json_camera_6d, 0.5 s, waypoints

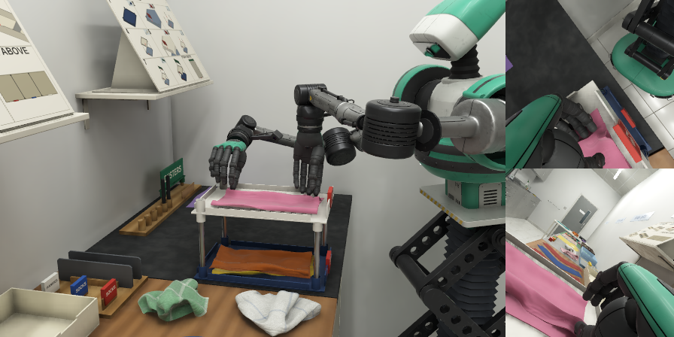R -54 35 1265, -12 93 -33, -18 -35 -92, 29, tips 15 24 124, 21 69 125, 4 69 125, -13 69 122, -27 71 110. L 146 46 1217, -12 93 -34, -17 -35 -92, 30, tips 15 -25 124, 21 -69 126, 4 -69 125, -12 -69 121, -27 -72 109. Base. Camera 556, 0 -97 -25
{"right": {"position": [-0.054, 0.035, 1.265], "rotation": [0.976, 0.052, -0.213, -0.182, -0.351, -0.918], "gripper": 0.029, "thumb": [0.015, 0.024, 0.124], "index": [0.021, 0.069, 0.125], "middle": [0.004, 0.069, 0.125], "ring": [-0.013, 0.069, 0.122], "little": [-0.027, 0.071, 0.110]}, "left": {"position": [0.146, 0.046, 1.217], "rotation": [0.979, 0.051, -0.196, -0.167, -0.352, -0.921], "gripper": 0.030, "thumb": [0.015, -0.025, 0.124], "index": [0.021, -0.069, 0.126], "middle": [0.004, -0.069, 0.125], "ring": [-0.012, -0.069, 0.121], "little": [-0.027, -0.072, 0.109]}, "base": [0.000, 0.000, 0.000]}

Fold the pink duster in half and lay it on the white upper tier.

{"right": {"position": [-0.047, 0.015, 1.288], "rotation": [0.976, 0.045, -0.215, -0.191, -0.310, -0.931], "gripper": 0.036, "thumb": [0.015, 0.021, 0.124], "index": [0.021, 0.072, 0.125], "middle": [0.004, 0.072, 0.125], "ring": [-0.013, 0.072, 0.122], "little": [-0.027, 0.075, 0.110]}, "left": {"position": [0.151, 0.030, 1.237], "rotation": [0.979, 0.048, -0.197, -0.172, -0.318, -0.932], "gripper": 0.036, "thumb": [0.015, -0.021, 0.124], "index": [0.021, -0.071, 0.126], "middle": [0.004, -0.072, 0.125], "ring": [-0.013, -0.073, 0.122], "little": [-0.027, -0.075, 0.109]}, "base": [0.000, 0.000, 0.000]}
